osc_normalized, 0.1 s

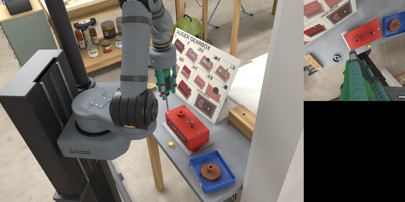R 226 273 1055, 0 -2 -100, 82 -57 1, 48. Base. Camera 392 -555 1722, -21 74 -64, 98 17 -11

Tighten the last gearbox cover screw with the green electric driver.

[0.012, 0.009, 0.035, 0.000, 0.000, 0.000, 0.41, 0.000, 0.000, 0.000]
